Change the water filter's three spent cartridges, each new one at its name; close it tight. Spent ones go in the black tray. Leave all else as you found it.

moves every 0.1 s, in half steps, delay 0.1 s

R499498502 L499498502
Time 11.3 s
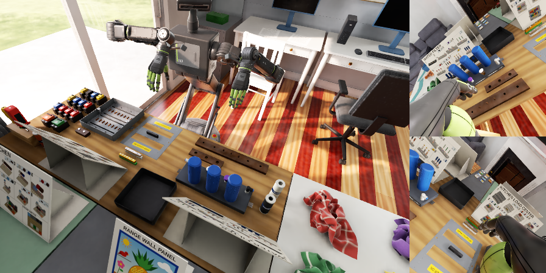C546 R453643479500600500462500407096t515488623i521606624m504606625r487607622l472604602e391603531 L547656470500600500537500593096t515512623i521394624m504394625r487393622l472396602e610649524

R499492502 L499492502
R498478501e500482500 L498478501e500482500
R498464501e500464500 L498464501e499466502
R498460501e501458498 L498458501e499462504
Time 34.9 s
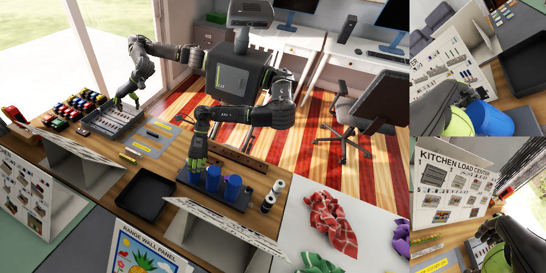C546 R419655442500600500402500479058t515511624i521583625m504584625r488584622l473586609e419613520 L497682386501600500540499592067t515494624i521413625m503412625r487412622l473411609e577610386

L503498503501612502500l500499500e591500485
L504498501501594502500
L504496499501576502500
L504498499502568501500
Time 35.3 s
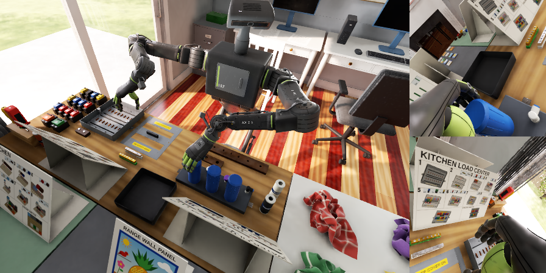C546 R419655442500600500402500479058t515511624i521583625m504584625r488584622l473586609e419613520 L498682387500600500588500547067t515494624i521413625m503412625r487412622l473410609e591610384

L502498499500564500500
L502496499499560502500
L502496499499560502500e510542494
L504498499499560502500e506566493
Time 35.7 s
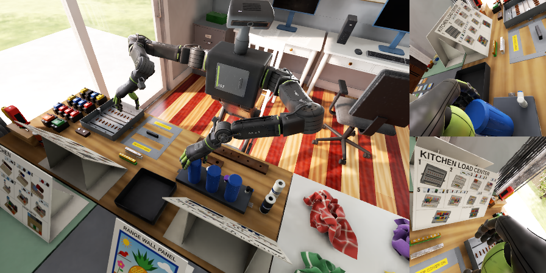C546 R418655442500600500402500479058t515511624i521583625m504584625r488584622l473586609e419613520 L498682387500600500600500501067t515494624i521413625m503412625r487412622l473410609e595611383

L506502500500566500500
L506500500500574500500
L504498501500580500500
L502498499500592500500
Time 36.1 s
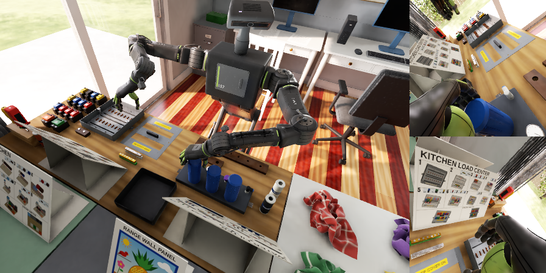C546 R419655442500600500402500479058t515511624i521583625m504584625r488584622l473586609e419614520 L499682387500600500587500452067t515494624i521413625m503412625r487412622l473410609e593624382

L502498499499608502500e401522515
L502500501499616502500
L502500501498616499500
L502500501498616499500
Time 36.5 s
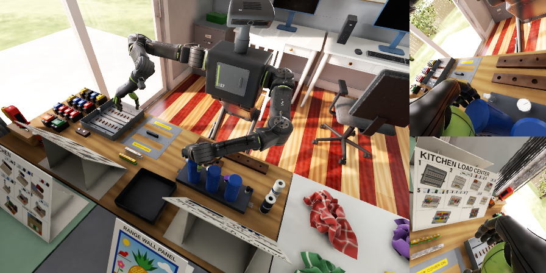C546 R418655442500600500402500479058t515511624i521583625m504584625r488584622l473586609e419613520 L498682386499600501525501403067t515494624i521413625m503412625r487412622l473410609e574629385

L502496499498616499500
L504496499496582499500
L504496499496536499500
hold
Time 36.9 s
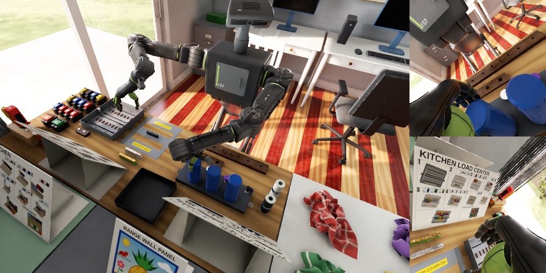C546 R418655443500600500402500479058t515511624i521583625m504584625r488584622l473586609e419613520 L498682386499600501458501409067t515494624i521413625m503412625r487412622l473410609e552628396

hold
L502498501
hold
L501498502
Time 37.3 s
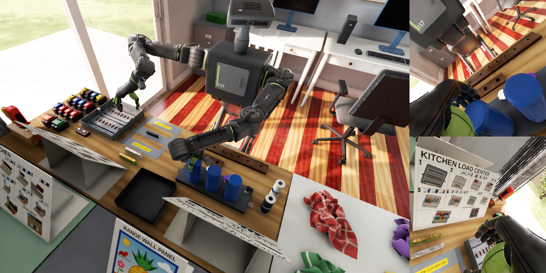C546 R419655442500600500402500479058t515511624i521583625m504584625r488584622l473586609e419613520 L498682386500600501457500410067t515494624i521413625m503412625r487412622l473410609e551628396

L501498502
hold
hold
Lt500497500i500503500m501502500r500503500l500501500
Lt500495500i500505500m501505500r500505500l500504500
